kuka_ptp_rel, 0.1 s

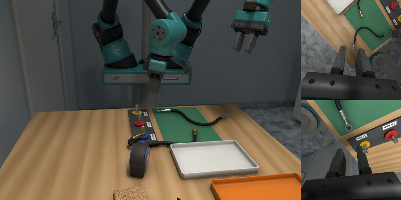R joints -28 51 97 -31 52 -27, 616 4 94, -3 -15 -99, 98 -19 0, 26. L joints -4 31 89 -5 43 -40, 701 263 250, 31 -29 -91, -69 -72 0, 24. Camera 1470 -59 387, -93 6 -37, 5 100 2

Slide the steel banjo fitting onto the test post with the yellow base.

R: PTP_REL {A1 -0.57, A2 1.32, A3 -0.85, A4 -0.35, A5 -0.25, A6 -2.00}
L: PTP_REL {A1 0.30, A2 -0.26, A3 -0.07, A4 0.14, A5 0.32, A6 -0.41}
